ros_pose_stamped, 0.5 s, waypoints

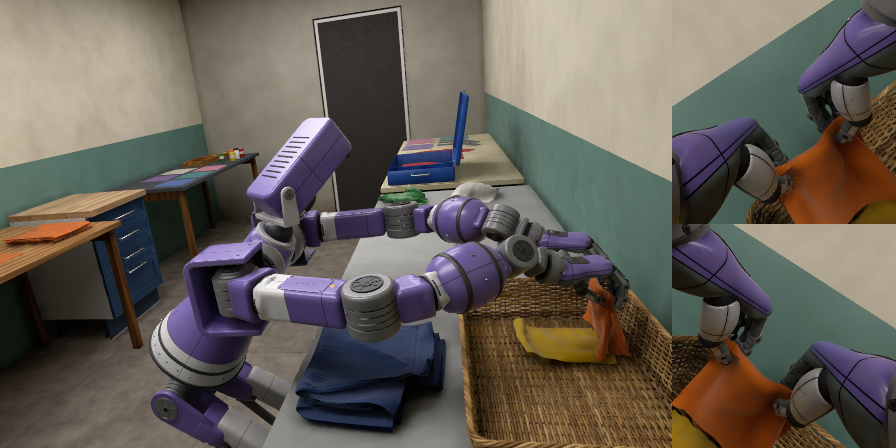R 820 -110 141, 48 10 -87, 85 17 49, 0, tips 17 43 122, 20 59 125, 4 57 124, -12 54 121. L 821 -16 144, 48 -9 -87, -85 19 -49, 0, tips 15 -43 122, 21 -58 125, 4 -58 125, -12 -54 121. Base. Camera 520 -1037 608, -22 93 -28, 97 20 -12
right_pose: {position: {x: 0.8200, y: -0.1102, z: 0.1413}, orientation: {x: 0.612, y: 0.749, z: 0.196, w: 0.160}}
right_gripper: {position: 0.0003}
right_thumb: {thumb_x: 0.0174, thumb_y: 0.0428, thumb_z: 0.1222}
right_index: {index_x: 0.0202, index_y: 0.0588, index_z: 0.1253}
right_middle: {middle_x: 0.0044, middle_y: 0.0573, middle_z: 0.1243}
right_ring: {ring_x: -0.0122, ring_y: 0.0541, ring_z: 0.1214}
left_pose: {position: {x: 0.8210, y: -0.0156, z: 0.1435}, orientation: {x: -0.605, y: 0.755, z: -0.192, w: 0.162}}
left_gripper: {position: 0.0000}
left_thumb: {thumb_x: 0.0153, thumb_y: -0.0428, thumb_z: 0.1222}
left_index: {index_x: 0.0207, index_y: -0.0575, index_z: 0.1252}
left_middle: {middle_x: 0.0045, middle_y: -0.0581, middle_z: 0.1250}
left_ring: {ring_x: -0.0122, ring_y: -0.0536, ring_z: 0.1212}
base: {forward: 0.0000, left: 0.0000, turn_left: 0.000}

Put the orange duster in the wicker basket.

right_pose: {position: {x: 0.7476, y: -0.1099, z: 0.0979}, orientation: {x: 0.624, y: 0.759, z: 0.152, w: 0.108}}
right_gripper: {position: 0.0000}
right_thumb: {thumb_x: 0.0170, thumb_y: 0.0547, thumb_z: 0.1172}
right_index: {index_x: 0.0200, index_y: 0.0487, index_z: 0.1218}
right_middle: {middle_x: 0.0046, middle_y: 0.0545, middle_z: 0.1234}
right_ring: {ring_x: -0.0122, ring_y: 0.0549, ring_z: 0.1215}
left_pose: {position: {x: 0.7479, y: -0.0154, z: 0.0996}, orientation: {x: -0.617, y: 0.765, z: -0.147, w: 0.108}}
left_thumb: {thumb_x: 0.0173, thumb_y: -0.0549, thumb_z: 0.1172}
left_index: {index_x: 0.0204, index_y: -0.0479, index_z: 0.1219}
left_middle: {middle_x: 0.0046, middle_y: -0.0531, middle_z: 0.1228}
left_ring: {ring_x: -0.0122, ring_y: -0.0535, ring_z: 0.1212}
base: {forward: -0.0001, left: 0.0001, turn_left: 0.000}
